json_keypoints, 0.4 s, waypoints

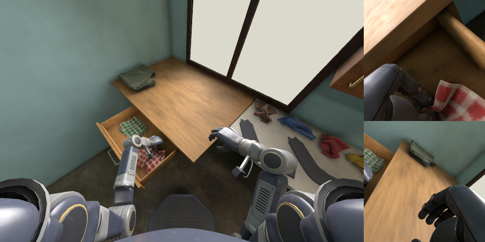R 361 -149 923, 28 19 -94, 77 54 34, 31, tips 15 24 124, 21 70 125, 4 70 125, -13 70 121, -28 72 109. L 455 154 661, -2 1 -100, -70 71 2, 0, tips 15 -33 124, 24 -47 125, 6 -47 125, -10 -41 57, -21 -40 51. Base. Head 0 52. Camera 107 0 1408, 62 0 -79, 0 -100 0
{"right": {"points": [328.2, -171.6, 1035.8, 341.4, -162.4, 914.1, 381.1, -134.7, 931.4], "thumb": [14.9, 23.7, 124.4], "index": [21.2, 70.2, 125.4], "middle": [3.7, 70.0, 125.4], "ring": [-12.6, 70.5, 121.4], "little": [-27.7, 72.4, 108.8]}, "left": {"points": [456.7, 152.4, 781.3, 447.7, 160.9, 661.5, 461.8, 146.7, 661.1], "thumb": [15.2, -33.0, 124.1], "index": [24.0, -47.4, 124.8], "middle": [6.4, -47.3, 125.4], "ring": [-9.7, -40.7, 56.8], "little": [-21.4, -40.3, 51.4]}, "base": [0.0, 0.0, 0.000], "head": [0.001, 0.906]}

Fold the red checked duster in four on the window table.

{"right": {"points": [328.2, -171.6, 1035.9, 341.0, -162.5, 914.2, 381.3, -134.5, 931.6], "thumb": [15.0, 22.9, 124.5], "index": [21.3, 70.4, 125.5], "middle": [3.7, 70.2, 125.5], "ring": [-12.6, 70.1, 121.5]}, "left": {"points": [448.7, 158.8, 809.2, 440.6, 167.2, 689.3, 454.7, 153.1, 689.0], "thumb": [20.1, -72.1, 105.0], "index": [17.8, -30.5, 115.8], "middle": [3.2, -29.3, 113.1], "ring": [-10.5, -42.5, 56.0], "little": [-21.5, -41.5, 51.3]}}
